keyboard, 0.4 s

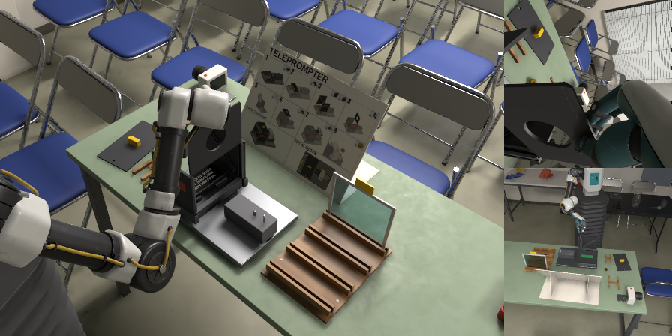R -85 769 955, 39 78 48, -73 -5 68, 0, tips 15 40 124, 24 53 126, 7 54 125, -9 41 59, -21 38 55. Base. Camera 1067, 0 69 72, 100 0 0

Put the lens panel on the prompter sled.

> f16
